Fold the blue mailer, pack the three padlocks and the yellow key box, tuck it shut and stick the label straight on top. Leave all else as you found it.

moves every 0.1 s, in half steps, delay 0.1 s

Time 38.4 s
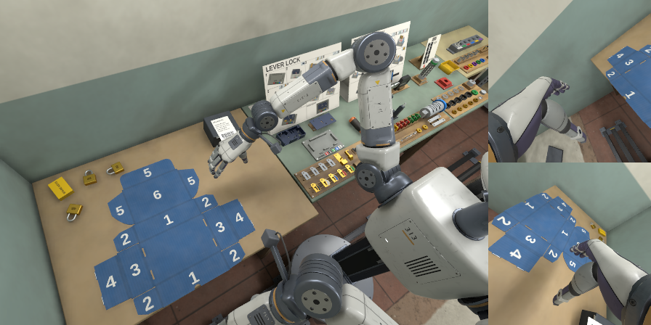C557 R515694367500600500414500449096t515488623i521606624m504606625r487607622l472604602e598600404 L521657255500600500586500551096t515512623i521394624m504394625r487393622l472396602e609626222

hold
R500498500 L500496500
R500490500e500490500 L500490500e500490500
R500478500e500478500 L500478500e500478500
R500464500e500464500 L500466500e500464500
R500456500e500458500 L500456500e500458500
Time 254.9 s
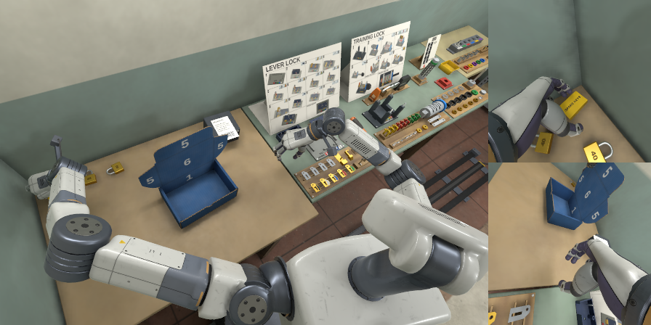C557 R569705389499600502400499494047t515516624i524577625m506578625r490540567l479539559e663684361 L369716356485591539593500536070t515495624i524411625m506411625r490460566l478461560e441636284

L496516499
L491530498500498500500
L491544498500496500500
L493548499
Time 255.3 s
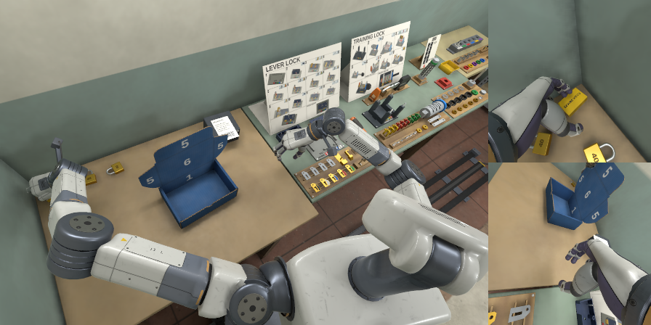C557 R569705389499600502400499494047t515516624i524577625m506578625r490540567l479539559e663684361 L368721356484591539593500537070t515495624i524411625m506411625r490460566l478461560e441638287

L497546500
L499538502e508510532
L501530498m499500502e509500528
Lm498500503e504502514
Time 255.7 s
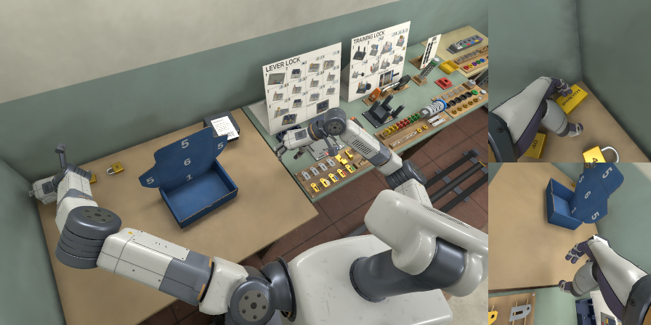C557 R570705389499600502400499494047t515516624i524577625m506578625r490540567l479539559e663684361 L367725356482590539593502538070t515495624i524411625m508410623r490460566l478461560e443639292

hold
Lm497500504
hold
L499524502m496499504
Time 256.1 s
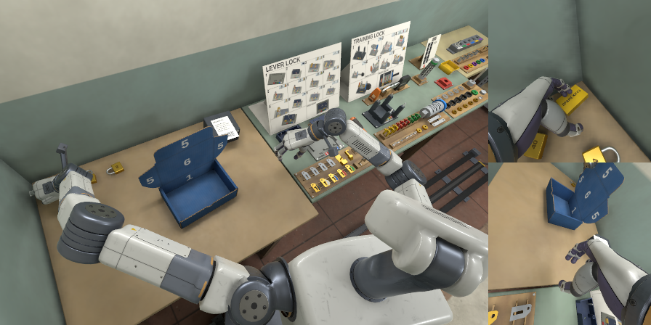C557 R570705389499600502400499494047t515516624i524577625m506578625r490540567l479539559e663684361 L367725356481590539592503538070t515496624i524411625m508411624r490460566l478461560e443639293

L499518502m496499504
L500510500m496499504
L498500499
L498490499m497499502
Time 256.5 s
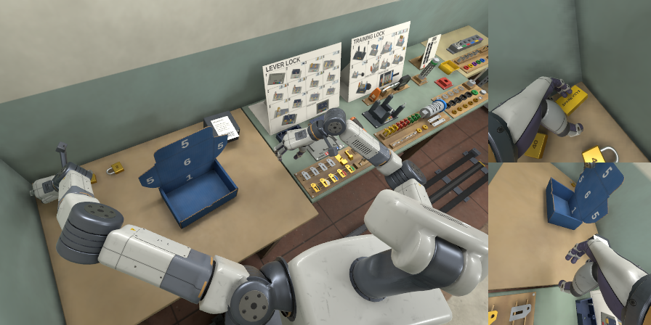C557 R569705389499600502400499494047t515516624i524577625m506578625r490540567l479539559e663684361 L367724356482591539593502538070t515496624i524411625m505411627r490460566l478461560e443638292

L500482497
L501474498
L503468500m502500498
L502470501
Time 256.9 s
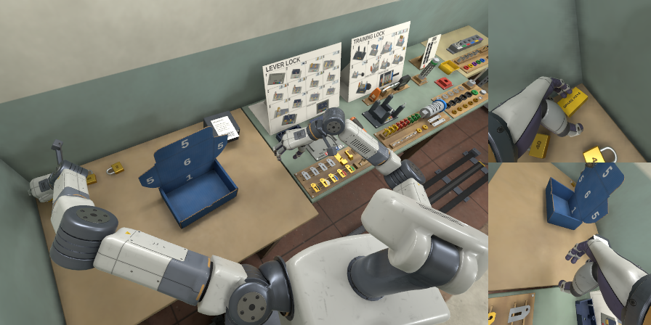C557 R569705389499600502400499494047t515516624i524577625m506578625r490540567l479539559e663684361 L367719356484591539593500538070t515496624i524411625m504410627r490460566l478461560e442636289

L500476500m502500498
L498484499m501500499
hold
hold
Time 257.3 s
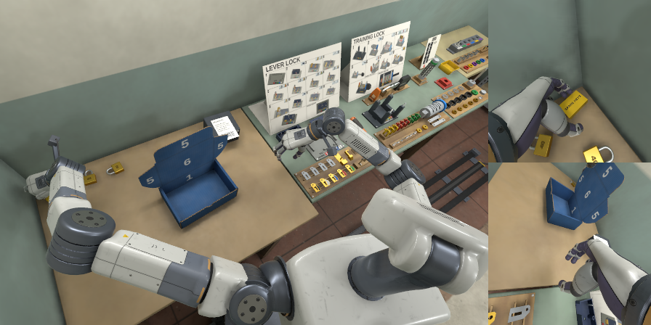C557 R569705389499600502400499494047t515516624i524577625m506578625r490540567l479539559e663684361 L367716356484591539593500537070t515496624i524411625m506410625r490460566l478461560e442634287

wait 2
L500500497500498500500 B500500499
L498500490 B499502497
L495500481500496500500 B499504493
L494500469500496500500 B498505489
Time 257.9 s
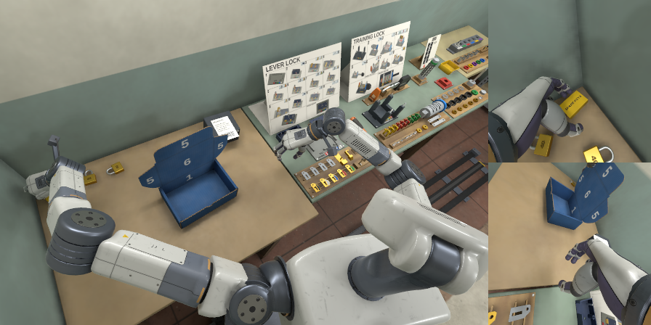C557 R570705389499600502400499494047t515516624i524577625m506578625r490540567l479539559e663684360 L367716355484591539593500538070t515496624i524411625m506410625r490460566l478461560e441634286

L492502462500494500500 B497506485
L494500454500492500500 B497508482
L492500450500492500500 B497509480
L489500447500492500500 B496510479
